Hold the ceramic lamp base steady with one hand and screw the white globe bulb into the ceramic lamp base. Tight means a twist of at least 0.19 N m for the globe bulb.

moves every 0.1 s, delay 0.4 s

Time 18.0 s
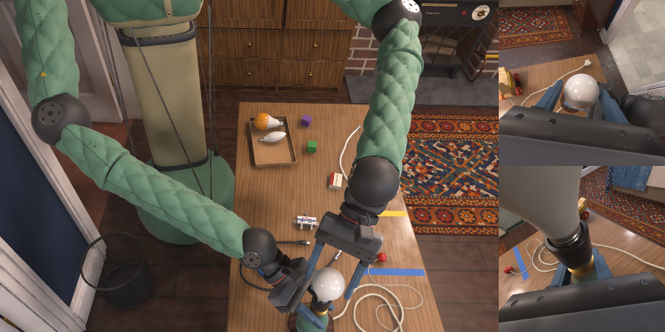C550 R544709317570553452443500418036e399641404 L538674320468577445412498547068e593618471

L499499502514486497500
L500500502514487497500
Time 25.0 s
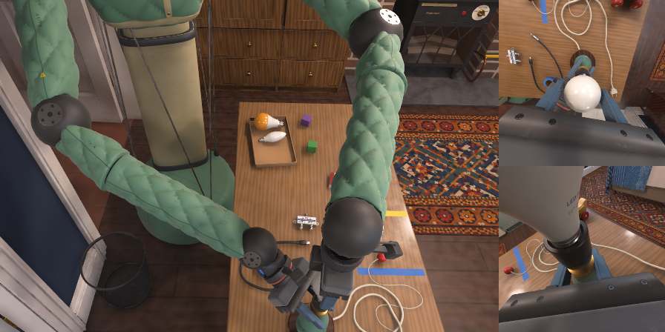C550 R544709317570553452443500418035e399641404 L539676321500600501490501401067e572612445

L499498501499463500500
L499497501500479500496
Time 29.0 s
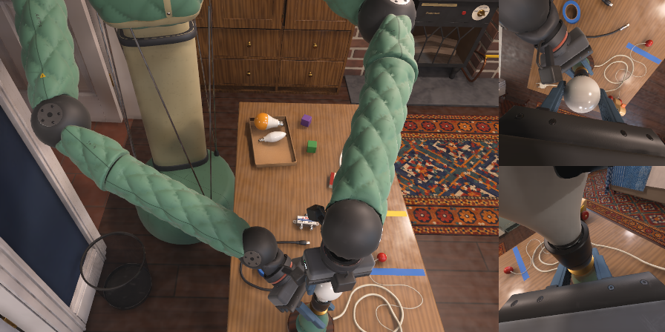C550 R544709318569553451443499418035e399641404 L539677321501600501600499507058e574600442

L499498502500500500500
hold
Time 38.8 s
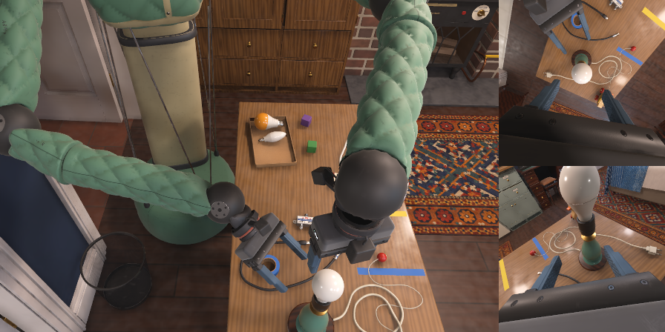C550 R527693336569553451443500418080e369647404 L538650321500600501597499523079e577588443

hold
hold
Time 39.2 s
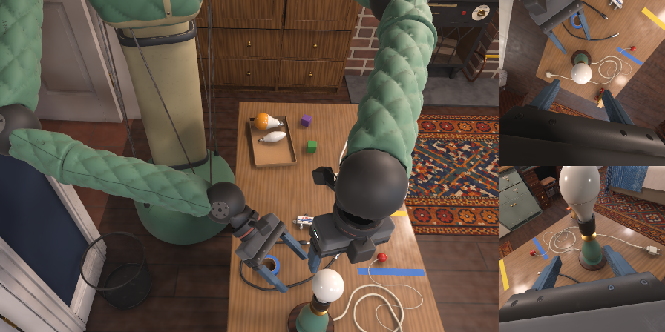C550 R527693336569553451443500418080e369647404 L538650321500600501597499523079e577588443

hold
hold
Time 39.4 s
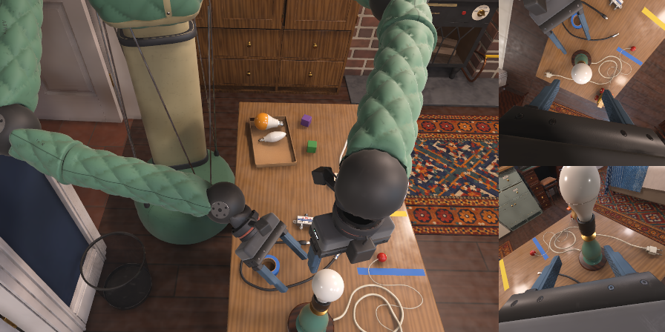C550 R527693336569553451443500418080e369647404 L538650321500600501597499523079e577588443

hold
hold
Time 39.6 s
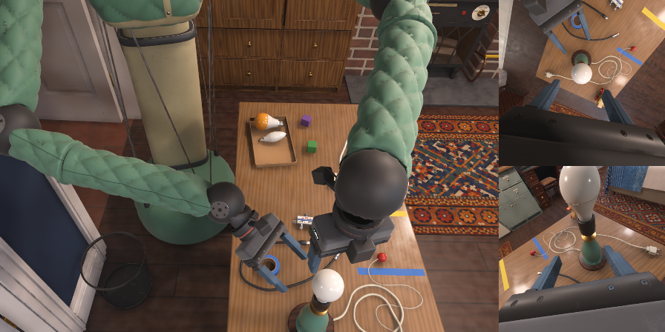C550 R527693336569553451443500418080e369647404 L538650321500600501597499523079e577588443

done
